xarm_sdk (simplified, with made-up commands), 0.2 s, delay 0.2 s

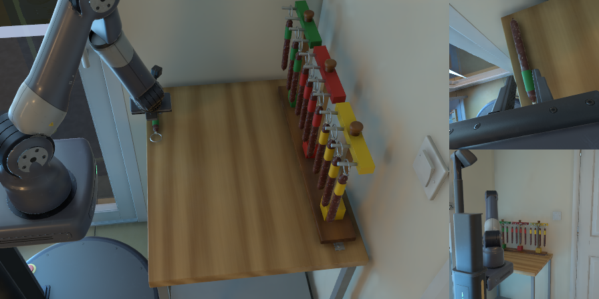R 327 313 63, 0 57 -82, 100 0 0, 29. Base. Camera 412 -746 1078, 8 65 -75, 99 -11 1
arm.set_servo_cartesian([327.4, 312.6, 62.9, -180.0, -34.9, 90.1])
arm.set_gripper_position(225)
base.move(0.0, 0.0, 0.0)

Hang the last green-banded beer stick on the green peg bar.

arm.set_servo_cartesian([327.9, 313.6, 48.3, -180.0, -34.8, 90.2])
